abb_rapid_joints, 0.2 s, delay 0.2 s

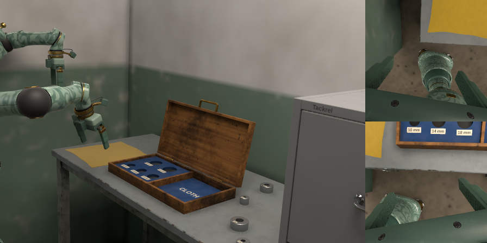R joints 131 70 -118 127 111 -79 54, 457 -276 1016, 33 16 -93, 43 -90 0, 110. L joints 144 45 -112 104 161 -115 93, 442 223 1162, 0 0 -100, 0 -100 0, 110. Torso joints 292. Base. Camera -38 -1772 1474, 49 84 -23, 87 -49 5
T_ROB_R: MoveAbsJ [130.5,69.7,-117.7,126.9,111.1,-79.1,54.0], vmax, fine, tool0;
T_ROB_R: g_MoveTo 110.0;
T_ROB_L: MoveAbsJ [144.3,44.6,-111.9,104.0,160.7,-115.2,92.8], vmax, fine, tool0;
T_ROB_L: g_MoveTo 110.0;
Set_torso [292.3];
Set_base [0.0,0.0,0.0];

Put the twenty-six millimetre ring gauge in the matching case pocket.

T_ROB_R: MoveAbsJ [130.8,67.9,-117.9,126.5,112.6,-80.3,55.3], vmax, fine, tool0;
T_ROB_L: MoveAbsJ [144.2,44.7,-111.9,104.0,160.7,-115.2,92.7], vmax, fine, tool0;
